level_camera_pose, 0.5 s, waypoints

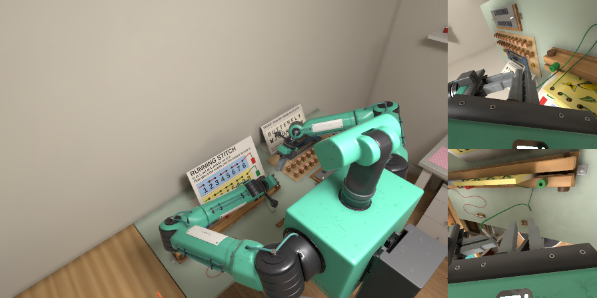R 219 1064 1041, -36 88 -31, 63 47 62, 18. L 186 1062 948, 56 52 65, -67 74 -2, 3. Base. Camera 1279, -3 66 75, 100 5 0
R555766510464588469563547562018 L547766487556552565433574498003 B500500500

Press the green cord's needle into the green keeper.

R554769509 L550782497545560566415551512000
